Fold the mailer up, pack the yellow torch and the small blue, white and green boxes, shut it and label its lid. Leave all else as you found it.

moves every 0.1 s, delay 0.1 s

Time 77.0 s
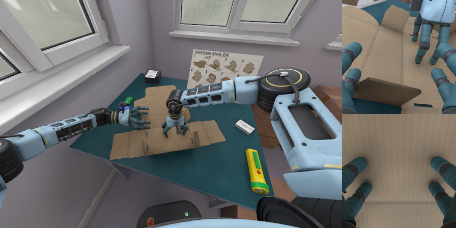C548 R505632337500600500401500483074t519455630i519545630m481548631r481455630e570547311 L468614347596520517520490403088t519552631i519448631m481440630r481552631e392570272 E491547

L503487481497500492500m500513502
Lm500514502
L502498494m500514503
Lm500513502
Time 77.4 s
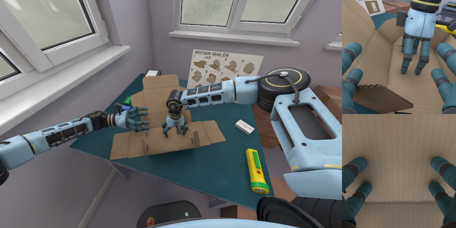C548 R505632337500600500401500483074t519455630i519545630m481548631r481455630e570547311 L469609341598512517519486403088t519552631i519448631m481445630r481552631e388570267 E491547

L502502498499500499500m500512502
Lm500511502
Lm500511502
hold
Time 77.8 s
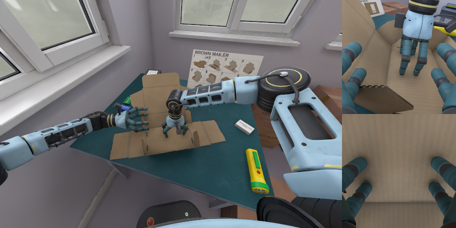C548 R505632337500600500401500483074t519455630i519545630m481548631r481455630e570547311 L469608340598511517519486403088t519552631i519448631m481448631r481552631e388570267 E491547

hold
L502501493497500498500t500506500i500494500m500502502r500506500
L503500486497500497500t500512501i500486500m500492503r500514500
L504499481496500496500m500490502
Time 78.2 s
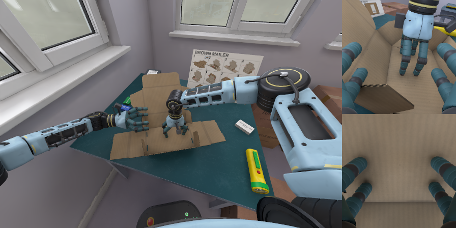C548 R505632337500600500401500483074t519455630i519545630m481548631r481455630e570547311 L469608340598510517519486403091t519554631i519447631m481448632r481553631e388571267 E491547

L505499478496500496500t500507500m500494502
L505500477496500496500t500503499m500500501
L505502476m500505502
L504504476497500496500m500507503
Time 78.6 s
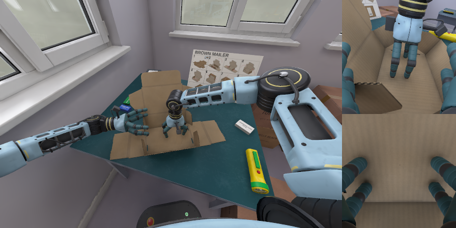C548 R505632337500600500401500483074t519455630i519545630m481548631r481455630e570547311 L470607334598507517518484403112t519565632i519434631m481429630r481566631e385571263 E491547

L504506478m500508503
L503508479499500496500
L503509482500500497500m500506501
L502509487502501497500e498504495
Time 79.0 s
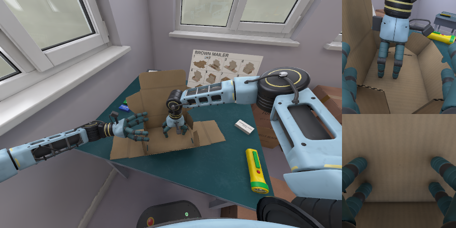C548 R505632337500600500401500483074t519455630i519545630m481548631r481455630e570547311 L471607327598504518518484403112t519566631i519434631m481435632r481566631e382571259 E491547

L502509493503501498500m500501500
L501509497505501499500m500499499
L501509498507500499500m500498499
Lm500497498
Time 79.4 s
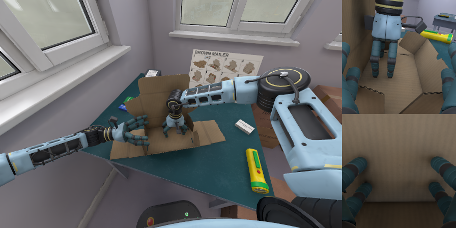C548 R505631337500600500401500483074t519455630i519545630m481548631r481455630e570547311 L471608324599501517517489402112t519566631i519434631m481439633r481566631e382572257 E491547

L500507500503500500500m500496498
Lm500496499
Lm500496499
L501506501
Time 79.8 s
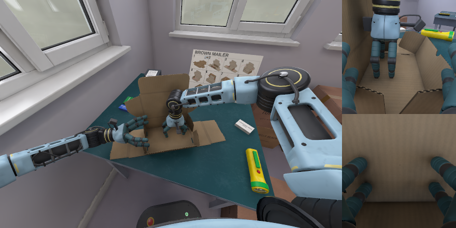C548 R505631337500600500401500483074t519455630i519545630m481548631r481455630e570547311 L471609323599500517517495402112t519566631i519434631m481436631r481566631e382573257 E491547

Lr500499500
L500507502t500488500i500512500m500511500r500488500
L500507504498500499500m500512500
L500507505t500489500i500511500m500511500r500489500
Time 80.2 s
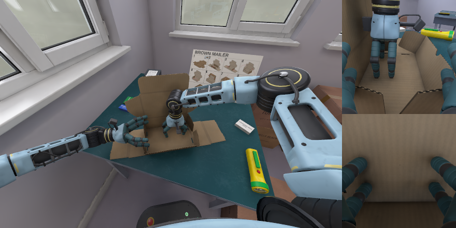C548 R505631337500600500401500483074t519455630i519545630m481548631r481455630e570547311 L471609323599500517517495402111t519563631i519436631m481436631r481564631e382573257 E491547

L500506505t500489500i500511500m500511500r500489500
L500506505t500488497i500511499m500511500r500489500
Lt500490495i500511495m500510495r500489496
L500506504t500496497i500504500m500503500r500495499
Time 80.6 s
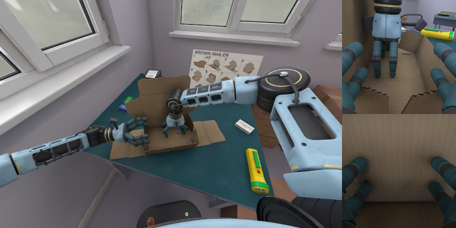C548 R505631337500600500401500483074t519455630i519545630m481548631r481455630e570547311 L471609324599500517517494402079t519546631i519451631m481451632r481550631e382573258 E491547

L500505503500499500500t500499499i500503498m500503497r500496497
L500505504t500500499i500502498m500502497r500497497
L500505504500500500500i500502497m500501496
L500505504500500500500r500498497
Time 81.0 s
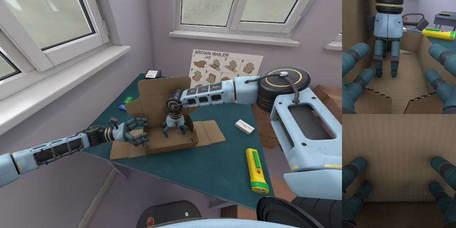C548 R505631337500600500401500483074t519455630i519545630m481548631r481455630e570547311 L471609325599500517517494402068t519542627i519458629m481459629r481543628e382573258 E491547

L500505504501500500500m500498498
L500506504
L500506505501500500500m500497499
hold
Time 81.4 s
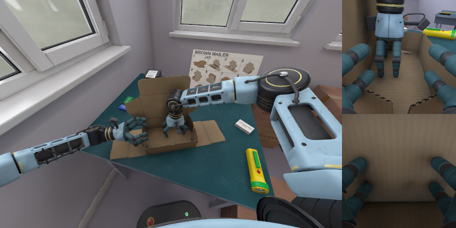C548 R505631337500600500401500483074t519455630i519545630m481548631r481455630e570547311 L471609326599500517517496402067t519542626i519458627m481460626r481541626e383573259 E491547

L502506505501500500500m500496500
R502514499 Lr500500501
Lm500495501
L502507503
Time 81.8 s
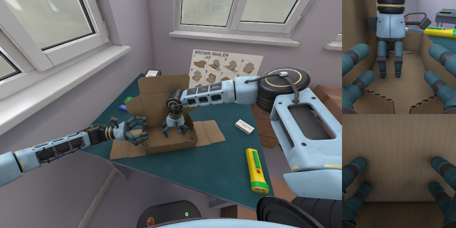C548 R505631337500600500401500483074t519455630i519545630m481548631r481455630e570547311 L471609327599500517517499401067t519542626i519458627m481460625r481541626e383574259 E491547

Lr500500501
Lm500496501
hold
hold
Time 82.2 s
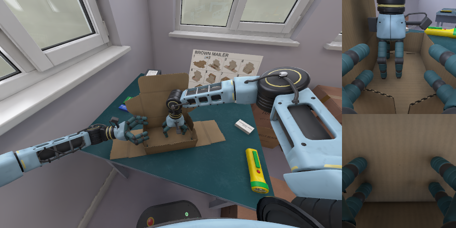C548 R504631337500600500401500483074t519455630i519545630m481548631r481455630e570547312 L471609327599500517517499401067t519542626i519458627m481458626r481541627e383574260 E491547

hold
L500509502r500501500
Lm500498500
L500510502
hold
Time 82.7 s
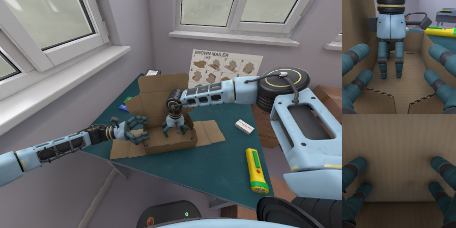C548 R504631338500600500401500483074t519455630i519545630m481548631r481455630e570547312 L471609327599500517517500401067t519542626i519458627m481458627r481541627e383574260 E491547

hold
R504497498t500504500i500493496m500497501r500504501
R506481497t500509500i500485496m500488501r500513501 L500511502
R508464495t500516499i500477494m500477500r500523499
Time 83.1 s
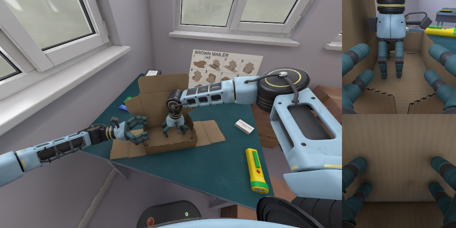C548 R505631337500600500401500483073t518455630i519544630m481548631r481456630e570547311 L471609327599500517517500401067t519542626i519458627m481459627r481541627e383574260 E491547

R508450495t500518497i500475492m500472497r500527495
R512444494t500513496i500483492m500478496r500520493 L500509500
R514450495t500494491i500504488m500506488r500493486 Lm500494500
R511467497t500498484i500508489m500506483r500490485
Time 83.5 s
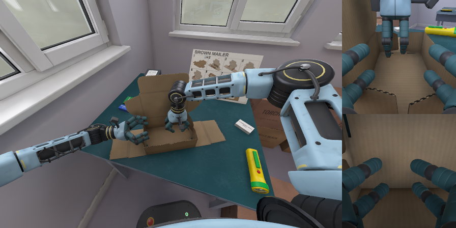C548 R507618335499600500401500483027t519475628i519518622m481522629r481482627e575540309 L471609327599501517517500401067t519542626i519458627m481461627r481541627e383574259 E491547

R507484498i500506490m500506485r500492487 Lm500493500r500502500
R503495500t500505490i500504496m500499489r500500491
Rt500502496i500501497m500499495r500500496 Lm500492500
Rt500502497i500499498m500499497r500501497
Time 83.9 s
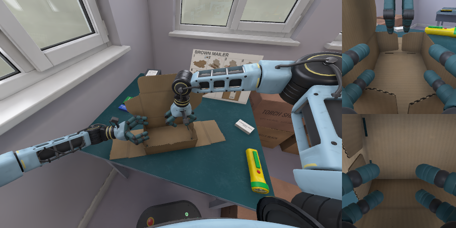C548 R510610334500600500401500483035t519473612i519525611m481527613r481474612e579537306 L471609327599501517517500401067t519542626i519458627m481460627r481541627e383574259 E491547

R501500500i500498499m500498498r500502499
R506492499500500501500t500502498i500496498m500496498r500504498 Lr500502500
R514482498t500501500i500499500m500499499r500501499 Lm500493499
R520473497499500502500m500499499
